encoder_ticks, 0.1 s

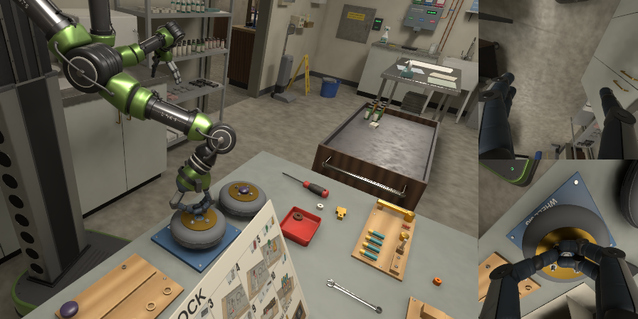R joints -5 37 38 -21 -108 -32, 603 -208 77, 3 0 -100, 79 61 2, 0, tips 0 -8 128, 12 10 132, -12 5 128. L joints 63 -8 118 -43 -111 -86, 166 550 193, 4 13 -99, -98 17 -1, 126, tips 0 75 145, 12 -74 147, -12 -74 147. Torso joints 845. Base. Camera 817 -837 648, -14 85 -50, 97 23 12
1985,2465,2482,1809,825,1681,0,0,-8,128,12,10,132,-12,5,128,2765,1962,3395,1562,790,1073,126,0,75,145,12,-74,147,-12,-74,147,845,0,0,2048

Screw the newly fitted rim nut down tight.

2036,2501,2415,2055,787,2059,0,0,-4,126,12,2,128,-12,5,129,2765,1962,3395,1562,790,1072,126,0,75,145,12,-74,147,-12,-74,147,845,0,0,2048
